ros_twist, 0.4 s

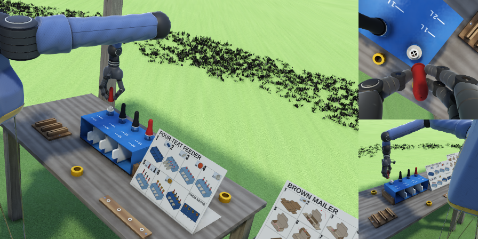R 801 -246 246, 1 0 -100, -11 99 0, 20, tips 0 -22 176, 15 21 178, -15 19 178. Base. Camera -1003 -1114 1093, 88 22 -43, 31 -94 14

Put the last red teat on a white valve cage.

twist: {linear: {x: -0.029, y: -0.029, z: 0.023}, angular: {x: 0.00, y: 0.00, z: 0.00}}
gripper: {position: 0.005}
thumb: {thumb_x: 0.000, thumb_y: -0.002, thumb_z: 0.001}
index: {index_x: 0.000, index_y: 0.003, index_z: 0.002}
middle: {middle_x: 0.000, middle_y: 0.003, middle_z: 0.001}
cmd_vel: {linear: {x: 0.000, y: 0.000}, angular: {z: 0.000}}
